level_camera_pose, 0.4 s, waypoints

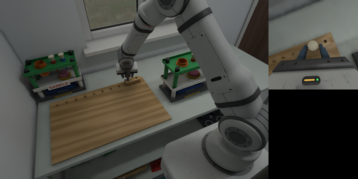R -68 593 744, -4 88 47, 100 0 10, 42. Base. Camera 674, -3 69 72, 100 5 0
R483648436496588547600500510042 B500500500

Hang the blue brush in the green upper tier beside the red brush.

R483648436496588547600499510015
